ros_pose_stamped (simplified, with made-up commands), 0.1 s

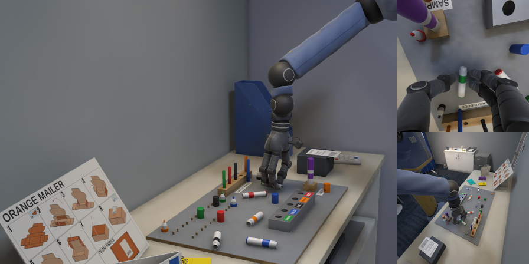R 640 -519 39, 7 2 -100, 51 86 5, 27, tips 0 -25 176, 15 24 178, -15 24 178. Base. Camera 586 1161 603, 18 -96 -23, -98 -18 -3
pose: {position: {x: 0.6395, y: -0.5193, z: 0.0387}, orientation: {x: 0.267, y: 0.963, z: 0.019, w: 0.030}}
gripper: {position: 0.0268}
thumb: {thumb_x: 0.0000, thumb_y: -0.0249, thumb_z: 0.1764}
index: {index_x: 0.0152, index_y: 0.0243, index_z: 0.1777}
middle: {middle_x: -0.0152, middle_y: 0.0243, middle_z: 0.1777}
base: {forward: 0.0000, left: 0.0000, turn_left: 0.000}

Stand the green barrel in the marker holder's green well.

pose: {position: {x: 0.6390, y: -0.5196, z: 0.0330}, orientation: {x: 0.267, y: 0.963, z: 0.020, w: 0.031}}
gripper: {position: 0.0229}
thumb: {thumb_x: 0.0000, thumb_y: -0.0234, thumb_z: 0.1763}
index: {index_x: 0.0152, index_y: 0.0223, index_z: 0.1776}
middle: {middle_x: -0.0152, middle_y: 0.0224, middle_z: 0.1776}
base: {forward: 0.0000, left: -0.0002, turn_left: 0.000}
